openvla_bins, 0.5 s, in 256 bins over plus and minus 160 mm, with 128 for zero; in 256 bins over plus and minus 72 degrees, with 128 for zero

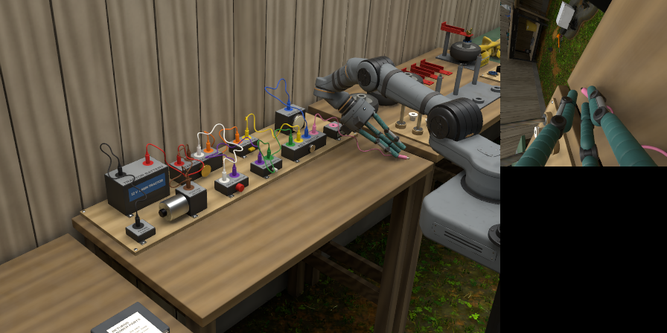R 466 -53 1918, 75 66 0, -60 70 -39, 21. Base. Camera 937, 1 -87 -50

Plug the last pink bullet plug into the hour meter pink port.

129 134 131 128 128 128 43 128 128 128
